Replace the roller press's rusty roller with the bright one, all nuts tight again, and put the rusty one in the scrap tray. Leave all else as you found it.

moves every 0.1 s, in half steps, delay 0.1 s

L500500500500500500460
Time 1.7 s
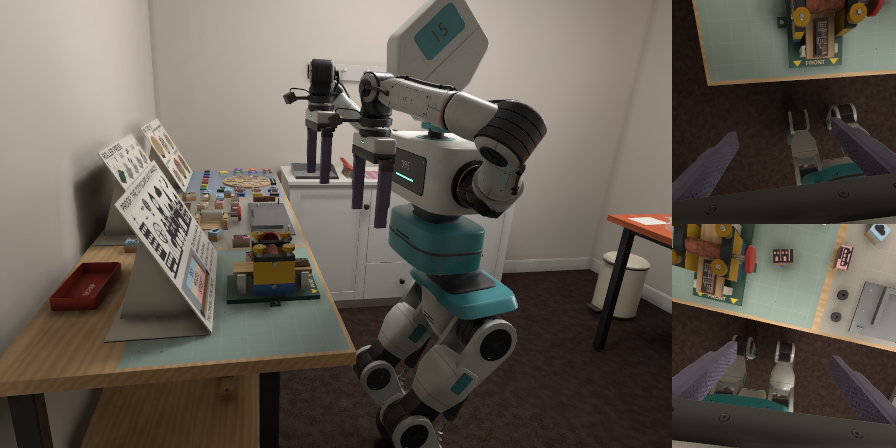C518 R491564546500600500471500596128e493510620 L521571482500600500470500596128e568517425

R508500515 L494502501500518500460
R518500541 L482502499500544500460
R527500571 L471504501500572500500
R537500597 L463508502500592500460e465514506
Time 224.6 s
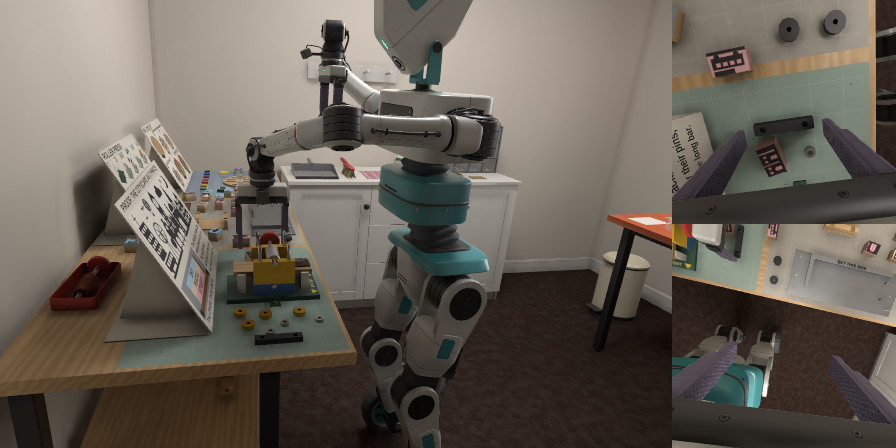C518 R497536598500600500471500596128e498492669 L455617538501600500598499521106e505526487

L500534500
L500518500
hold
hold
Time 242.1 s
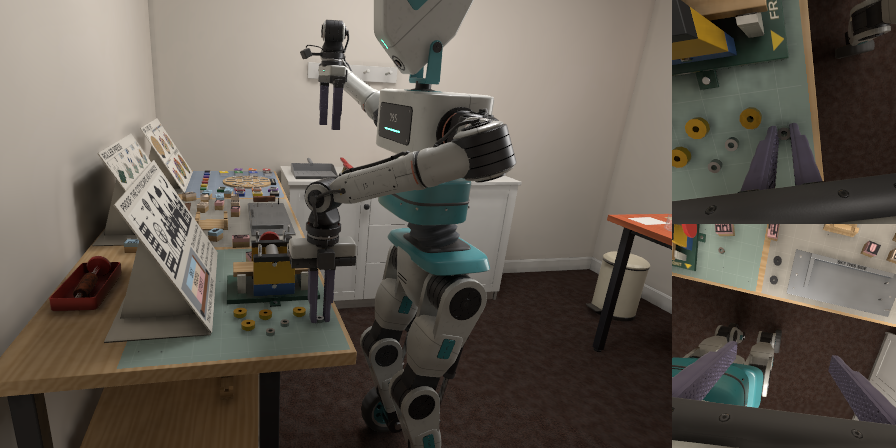C518 R497536598500600500471500596128e497492669 L498621457501600500598499522017e561525429

L497440504
L489416520e500466502
L482404538e485458508
L476400549
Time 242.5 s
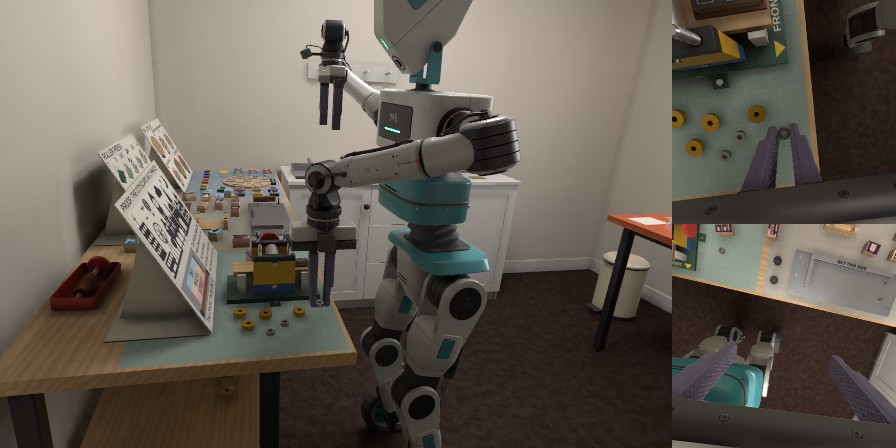C518 R497536598500600500471500596128e497492669 L496607460500600500598500522017e561518429

L472404558
L464416569
L459434580
L452460594e422466546
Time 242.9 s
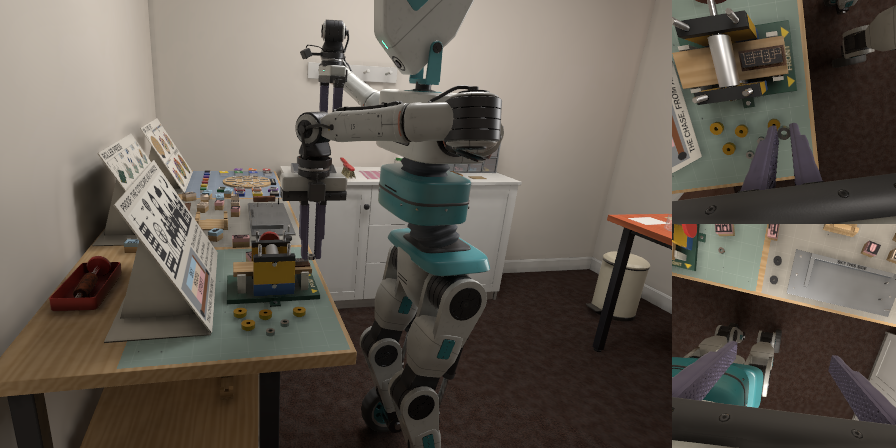C518 R497536598500600500471500596128e497492669 L489587474501600500598500522017e549511434

L449480601e416472555
L449490603e417482561
L450494597e425490563
L464508573e446500548
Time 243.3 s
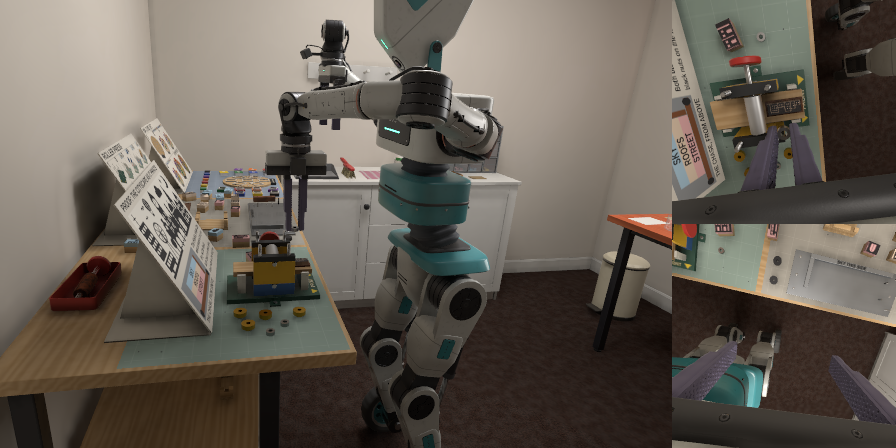C518 R497536598500600500471500596128e497492669 L478583496501600499598499522017e531506448

L479520543e469506527
L491516517
L497506504
hold
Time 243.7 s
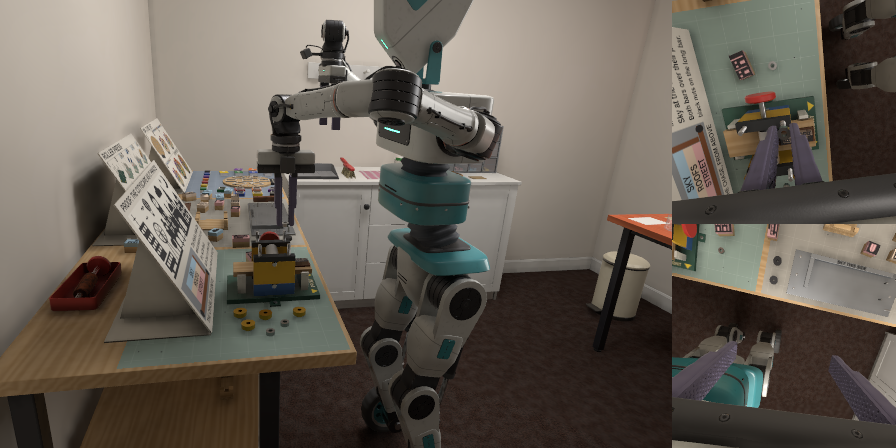C518 R497536598500600500471500596128e497492669 L474585504501600500598499522017e526507452

hold
hold
L500512500
L500524500
L500532500
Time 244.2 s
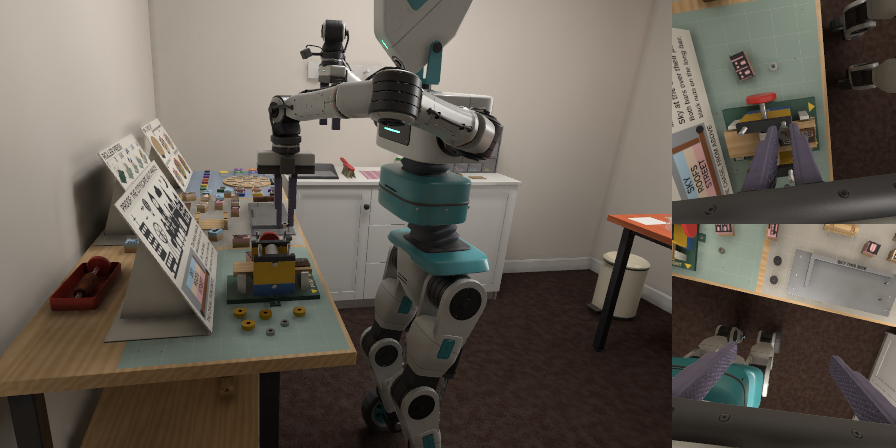C518 R497536598500600500471500596128e497492669 L474586504501600500598500522017e526507452

L498530498
L500528500
L500524500
L500516500
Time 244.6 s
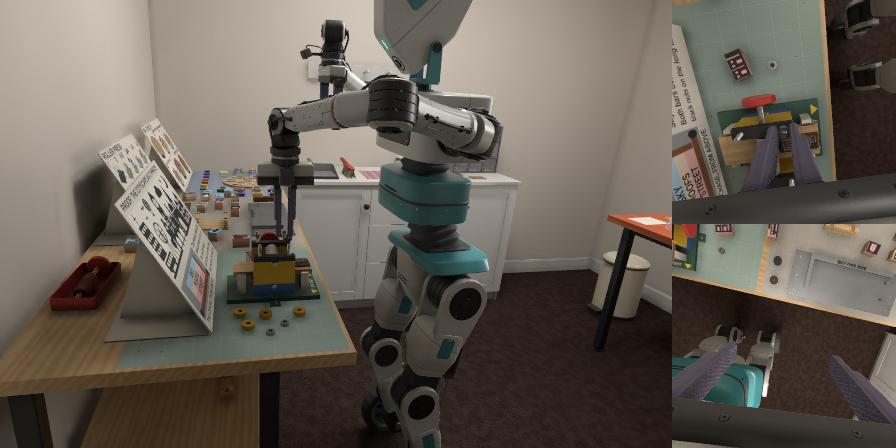C518 R497536598500600500471500596128e497492669 L474593504501600500598499522017e525511452

hold
hold
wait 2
L498500500
hold
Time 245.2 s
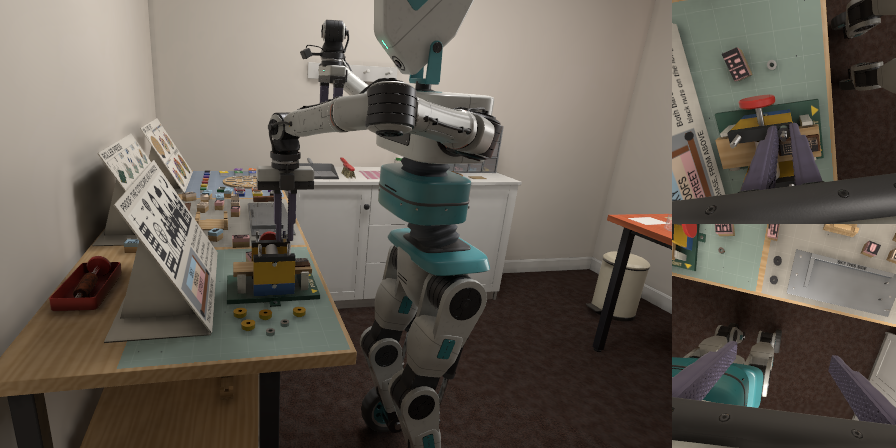C518 R497536598500600500471500596128e497492669 L474595504501600500598499522017e525512452

hold
hold
hold
L500500500500500500517
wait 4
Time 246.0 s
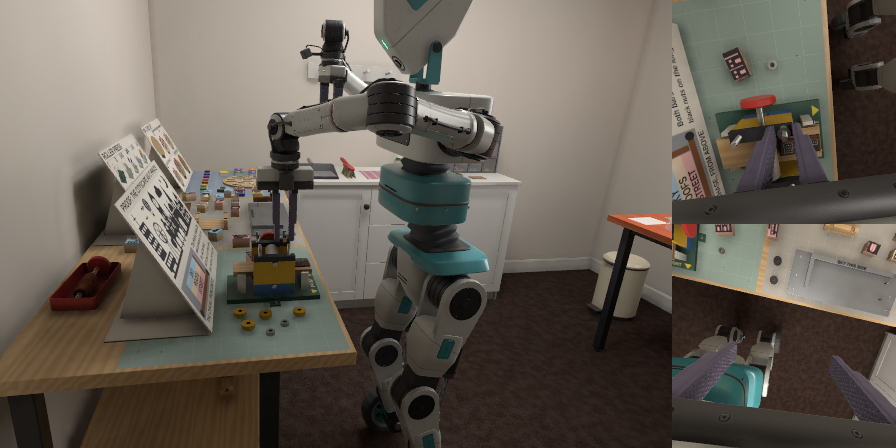C518 R497536598500600500471500596128e497492669 L474595504501600500598499522034e525512452

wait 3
L504500501
L508500501
hold
hold
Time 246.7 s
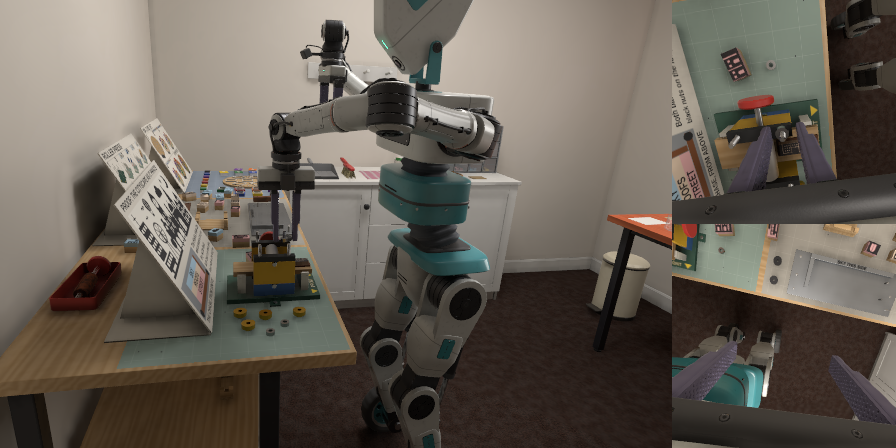C518 R497536598500600500471500596128e497492669 L475595504501600500598499522034e525511451

hold
hold
hold
L500500500500500500491
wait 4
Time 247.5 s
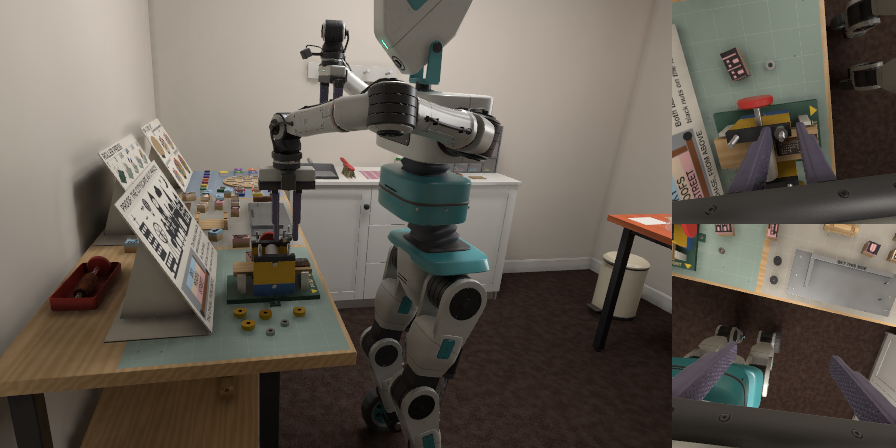C518 R497536598500600500471500596128e497492669 L475595504501600500598499522032e525511451

hold
L500500500500500500509
hold
hold
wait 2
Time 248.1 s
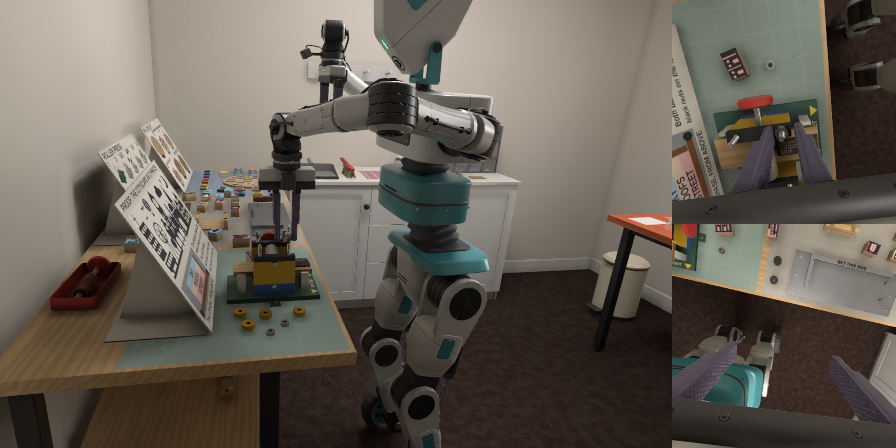C518 R497536598500600500471500596128e497492669 L475595504501600500598499522034e525511451

hold
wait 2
L500488500
L500474500
L500462500
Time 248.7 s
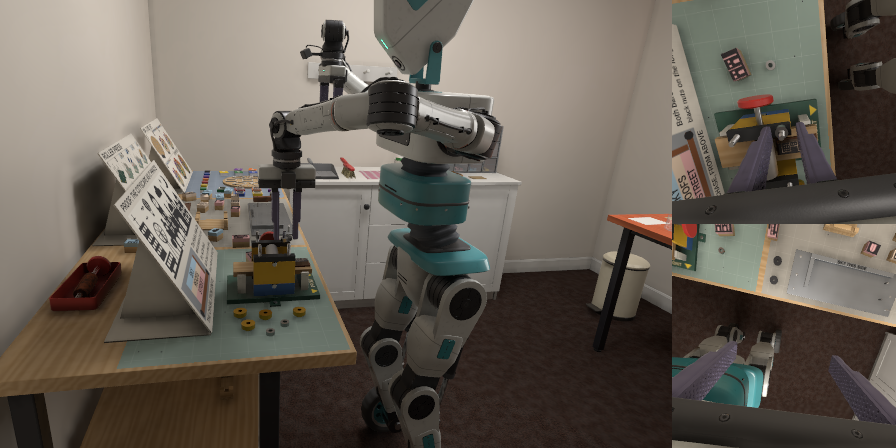C518 R497536598500600500471500596128e497492669 L474592504500600500598500522034e525510451

L500454502e506474503
L496444512e500468512
L492442527e490470523
L480472562e466484547
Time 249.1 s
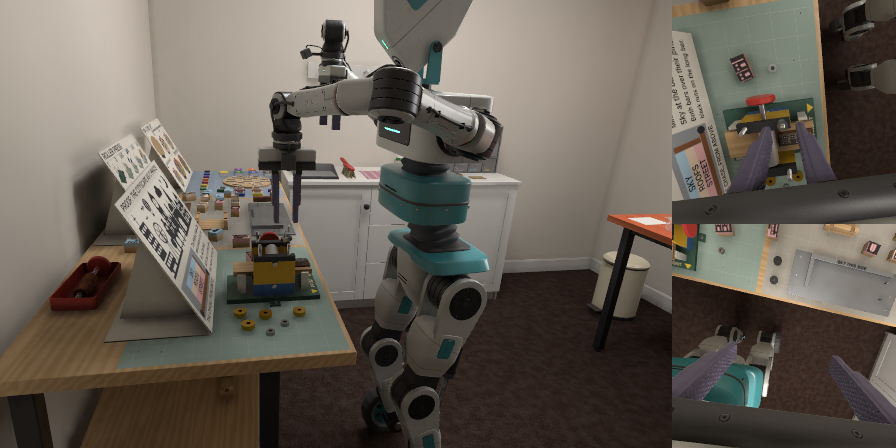C518 R497536598500600500471500596128e497492669 L474582506500600500598500522034e526506452

L469512588e446504568
L472558583e447526564
L480588560e458544548
L488606535e469554531
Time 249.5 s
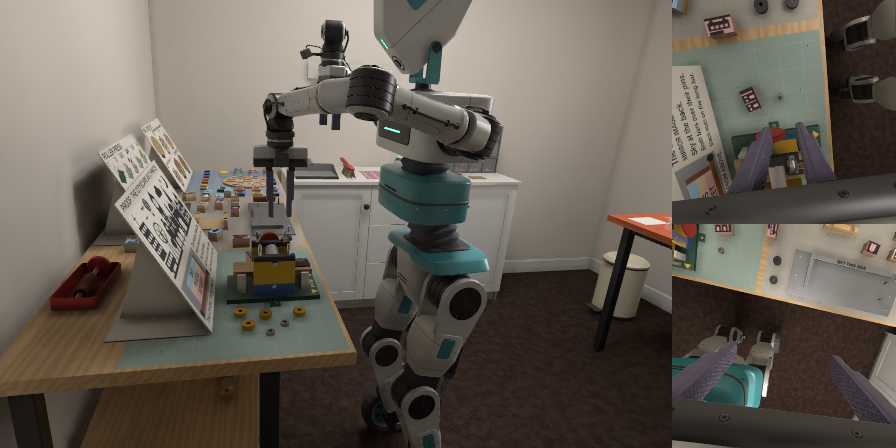C518 R497536598500600500471500596128e497492669 L468591524501600499598499522034e514509467

L493610521e479558519
L496592513e486546514
L497566508
L497532504
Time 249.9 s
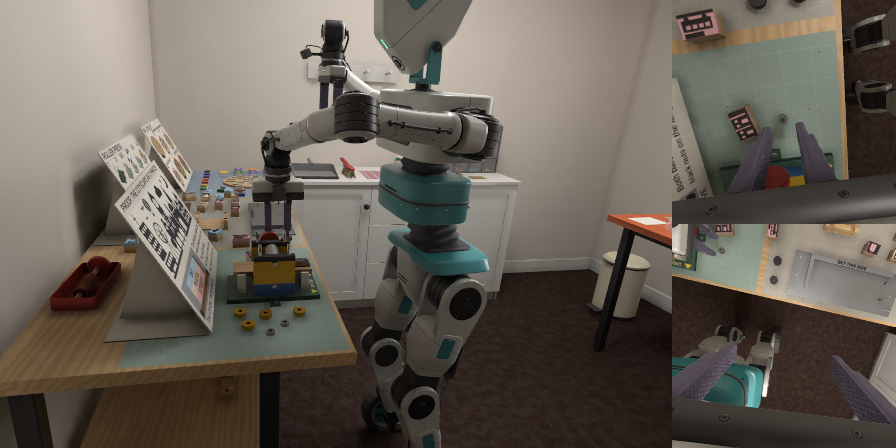C518 R497536598500600500471500596128e497492669 L467610527501600499598499522034e510519471

hold
L500500500
hold
L500504498
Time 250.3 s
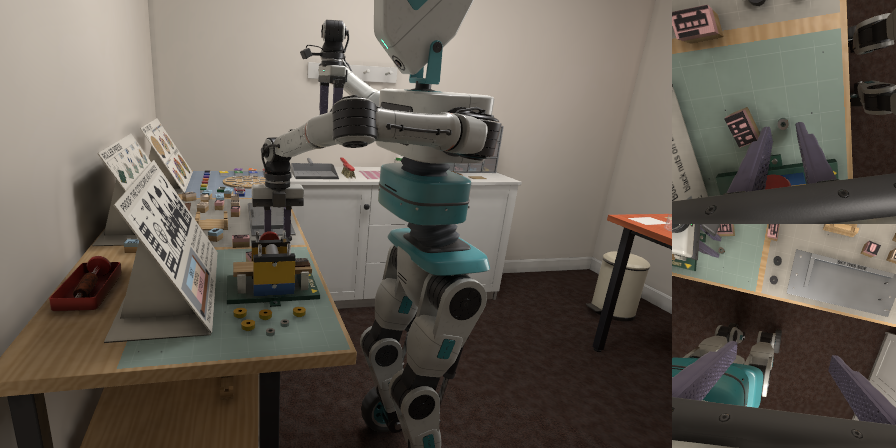C518 R497536598500600500471500596128e497492669 L467612528501600500598500522034e510520471

L500522500
L498542500
L498546502
L500536500
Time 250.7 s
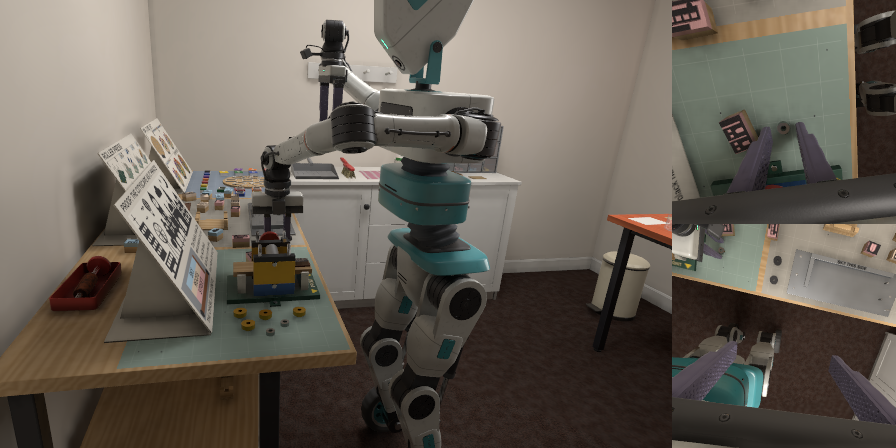C518 R497536598500600500471500596128e497492669 L466619528501600500598499522034e509525472

L500518500
hold
L500500500
L500500500500500500466
hold
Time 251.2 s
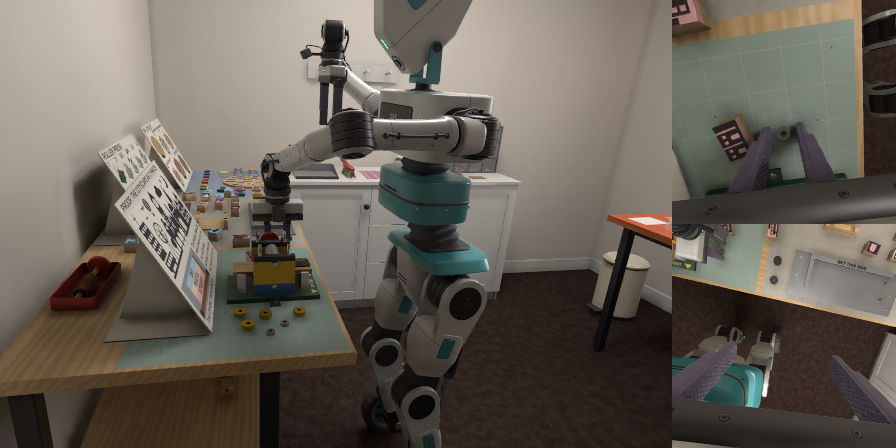C518 R497536598500600500471500596128e497492669 L466621527501600500598499522034e509526473

L500500500
hold
hold
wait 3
L500474500
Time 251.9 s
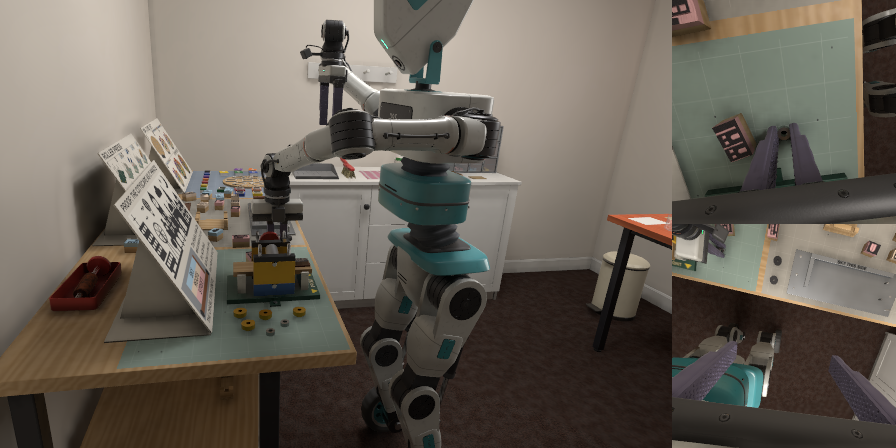C518 R497536598500600500471500596128e497492669 L467621528501600500598499522017e509526473

L500444500e505462493
L500418498e508450491
L499400496e512446488
L495392491e514446488
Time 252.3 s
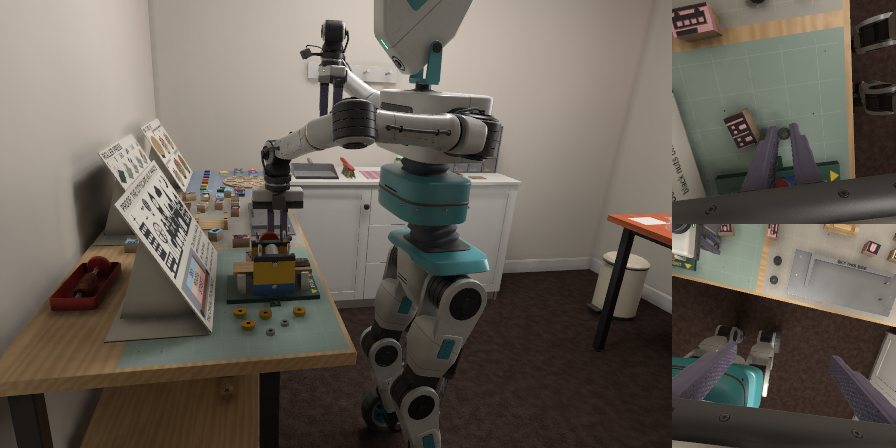C518 R497536598500600500471500596128e497492669 L466608527500600500598500522017e511516470

L493398479e516450486
L486420451e523464473
L476442423e526478464
L471462406e527490460
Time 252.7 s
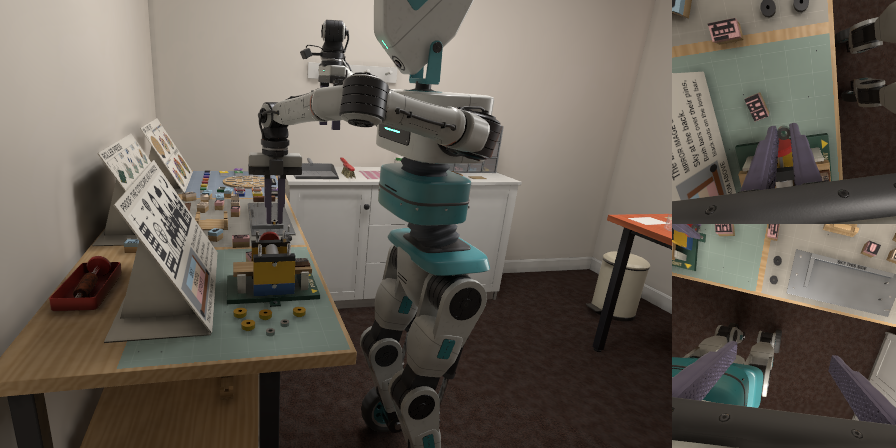C518 R497536598500600500471500596128e497492669 L465589522500600500598500522017e514509467

L469476406
L477498429
L488516460
L495514483
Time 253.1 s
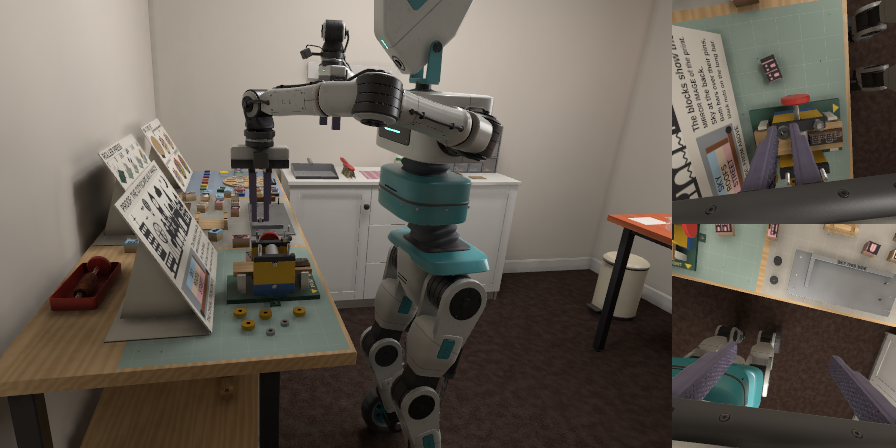C518 R497536598500600500471500596128e498492669 L459584502501600500598499522017e519509459

hold
hold
L500502500
hold
